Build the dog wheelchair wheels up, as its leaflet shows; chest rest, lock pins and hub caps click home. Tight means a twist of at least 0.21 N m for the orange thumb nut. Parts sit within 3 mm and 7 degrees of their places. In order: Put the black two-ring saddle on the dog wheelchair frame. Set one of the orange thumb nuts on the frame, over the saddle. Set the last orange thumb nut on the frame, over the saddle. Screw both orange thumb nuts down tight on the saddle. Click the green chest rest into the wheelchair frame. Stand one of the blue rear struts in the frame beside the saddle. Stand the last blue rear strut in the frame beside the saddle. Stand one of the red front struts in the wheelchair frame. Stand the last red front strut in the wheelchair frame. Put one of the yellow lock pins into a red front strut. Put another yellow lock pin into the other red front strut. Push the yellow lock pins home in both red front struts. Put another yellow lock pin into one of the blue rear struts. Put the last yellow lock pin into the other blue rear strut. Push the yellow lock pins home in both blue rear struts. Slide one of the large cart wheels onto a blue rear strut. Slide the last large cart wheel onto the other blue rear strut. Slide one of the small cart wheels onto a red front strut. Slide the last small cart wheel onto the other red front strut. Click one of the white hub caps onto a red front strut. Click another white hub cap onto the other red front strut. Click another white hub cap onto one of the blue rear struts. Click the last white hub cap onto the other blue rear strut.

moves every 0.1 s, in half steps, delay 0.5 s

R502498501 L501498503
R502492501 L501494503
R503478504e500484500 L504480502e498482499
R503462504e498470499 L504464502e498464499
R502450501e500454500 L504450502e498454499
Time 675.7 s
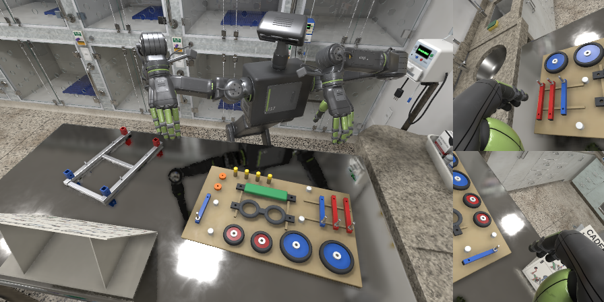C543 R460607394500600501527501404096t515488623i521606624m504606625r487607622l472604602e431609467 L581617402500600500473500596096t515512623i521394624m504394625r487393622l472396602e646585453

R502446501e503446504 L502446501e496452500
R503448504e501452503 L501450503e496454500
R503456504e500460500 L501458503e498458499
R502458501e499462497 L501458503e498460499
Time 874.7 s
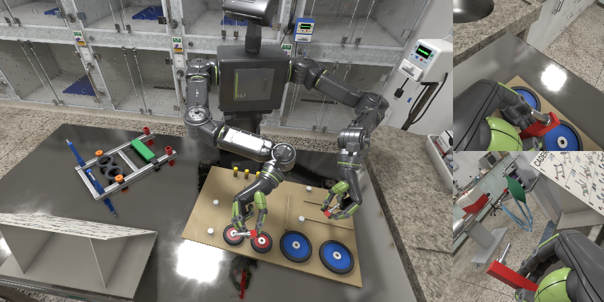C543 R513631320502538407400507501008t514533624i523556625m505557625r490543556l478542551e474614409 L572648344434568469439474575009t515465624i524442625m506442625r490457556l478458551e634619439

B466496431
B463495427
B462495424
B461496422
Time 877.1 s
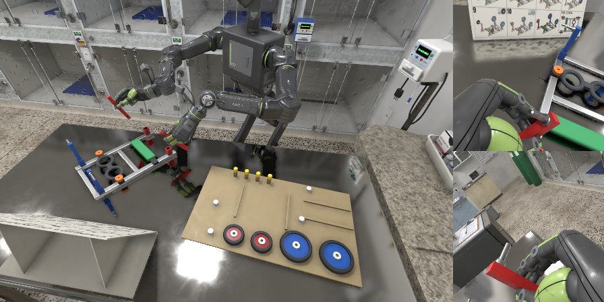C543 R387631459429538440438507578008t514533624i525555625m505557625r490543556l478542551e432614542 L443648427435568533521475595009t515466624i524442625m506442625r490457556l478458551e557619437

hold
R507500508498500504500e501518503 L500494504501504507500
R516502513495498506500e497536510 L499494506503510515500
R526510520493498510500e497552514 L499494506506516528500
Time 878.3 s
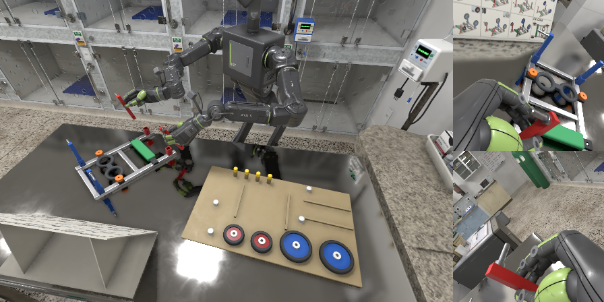C543 R396635464427523436435507576008t514533624i525555625m505557625r490543556l478542551e432633548 L442645430425543551546479586008t516465624i524441625m506442625r490457556l478458551e566627438

R517524511492498512500e535554515 L495500509504516531500t502482493m500510495
R510514507495498509500e525534508 L498500508503510520500
Re513516505 L499498506502504510500t501482493
R500500504 L500496504
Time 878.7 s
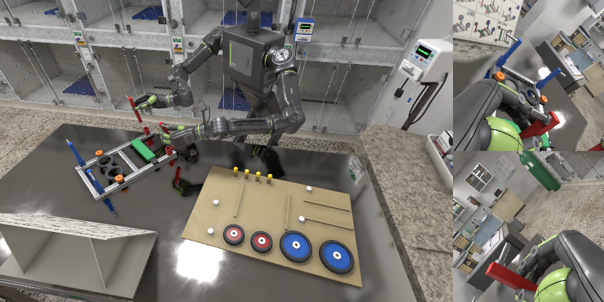C543 R402641468426509433433505574008t515533624i525555625m505557625r490543556l478542551e438649553 L439643432426516565564489576008t516465624i524441625m506442625r490457556l478458551e562644445

hold
hold
R501498503498500499500
R501500503 L500498504497500501500
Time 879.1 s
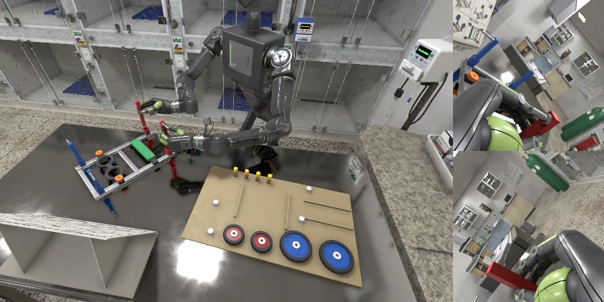C543 R406646469427500432432504573008t515533624i525555625m505557625r490543556l478542551e443657555 L439642433431500572572500569008t516465624i524441625m507442625r490457556l478458551e556653451

R504502502496498498500 L500502504496498500500
R504504502495496497500e511514505 L497506505495498502500
R503506504496496495500e515520505 L497506505
R503510504i495483492m500489494 L500508504497500501500
R501508503e511510501 L501508503
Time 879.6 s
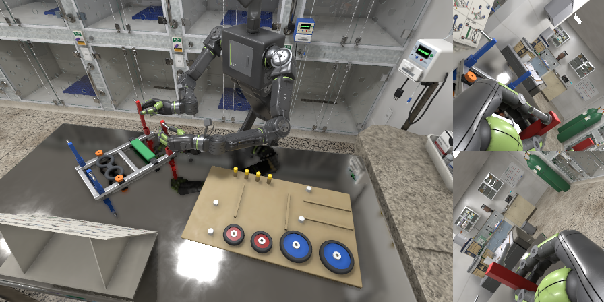C543 R406646469427500432432504573008t515533624i525555625m505557625r490543556l478542551e444657555 L439643433431499572572501569008t516465624i524441625m507442625r490457556l478458551e556653452

R501508503e513510502 L501508503
R501508503e513510502 L500508504
R501508503e511508501 L500508504
R501510503e511508501 L501508503
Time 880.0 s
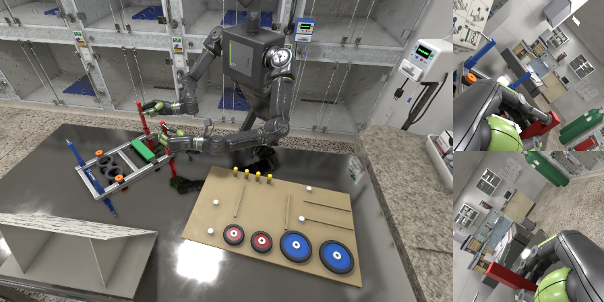C543 R406648469429500430430508571008t515533624i525555625m505557625r490543556l478542551e446660556 L438644433430501572572503570008t516465624i524441625m507442625r490457556l478458551e555655452

R501508503e511508501 L501506503
R501508503e513510502 L501506503
R500510504e513510502 L501508503
R500508504e513508502 L500508504
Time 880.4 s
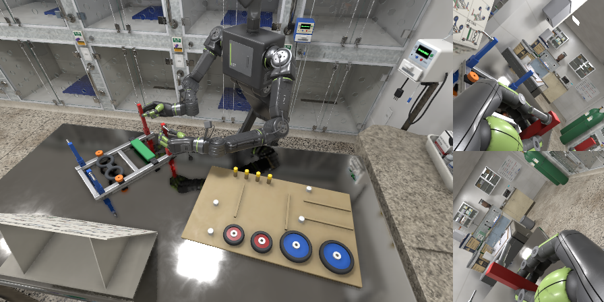C543 R406650469429500430430508571008t514533624i523555625m506557625r490543556l478542551e448663557 L438647433430501572572504570008t516465624i524441625m507442625r490457556l478458551e555656453

R501508503e513508502 L500508504
R501508503e513508500 L501508503
R501508503e513510500 L501508503
R501508503e513508500 L500506504
